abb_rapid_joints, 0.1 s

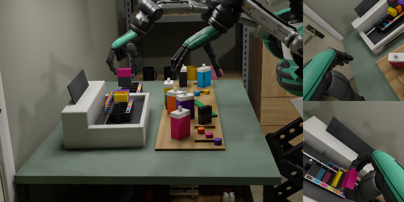R joints 124 4 -101 58 83 -72 55, 674 46 203, -2 -1 -100, 100 3 -2, 41, tips 15 18 124, 24 74 125, 6 74 125, -10 42 56, -22 41 51. L joints 95 88 -46 131 88 -90 42, 427 301 247, 0 0 -100, -100 0 0, 96, tips 15 12 123, 21 -106 124, 4 -106 125, -13 -107 122, -28 -104 102. Torso joints 162. Base. Camera 433 1466 528, 10 -95 -29, -99 -9 -4
T_ROB_R: MoveAbsJ [124.1,4.2,-100.5,57.9,83.2,-71.7,54.7], vmax, fine, tool0;
T_ROB_R: g_MoveTo 41.0;
T_ROB_R: Set_thumb [14.8,18.0,124.3];
T_ROB_R: Set_index [23.8,73.7,125.4];
T_ROB_R: Set_middle [6.5,74.1,125.4];
T_ROB_R: Set_ring [-9.9,42.4,56.0];
T_ROB_R: Set_little [-21.8,41.0,51.4];
T_ROB_L: MoveAbsJ [95.1,88.2,-46.3,130.6,87.9,-89.7,41.9], vmax, fine, tool0;
T_ROB_L: g_MoveTo 96.0;
T_ROB_L: Set_thumb [15.1,12.0,123.1];
T_ROB_L: Set_index [21.1,-105.7,124.2];
T_ROB_L: Set_middle [4.0,-106.2,125.3];
T_ROB_L: Set_ring [-12.5,-106.9,121.5];
T_ROB_L: Set_little [-28.1,-104.4,102.2];
Set_torso [161.6];
Set_base [0.0,0.0,0.0];

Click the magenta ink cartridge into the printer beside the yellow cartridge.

T_ROB_R: MoveAbsJ [119.0,-1.3,-99.4,50.8,79.3,-69.4,53.7], vmax, fine, tool0;
T_ROB_R: g_MoveTo 26.4;
T_ROB_R: Set_thumb [16.3,35.1,121.3];
T_ROB_R: Set_index [22.9,65.7,124.1];
T_ROB_R: Set_middle [6.3,65.6,123.3];
T_ROB_R: Set_ring [-10.1,42.2,56.3];
T_ROB_R: Set_little [-21.1,40.5,51.8];
T_ROB_L: MoveAbsJ [95.1,88.1,-46.3,130.7,87.9,-89.7,42.0], vmax, fine, tool0;
Set_base [0.2,0.1,0.0];
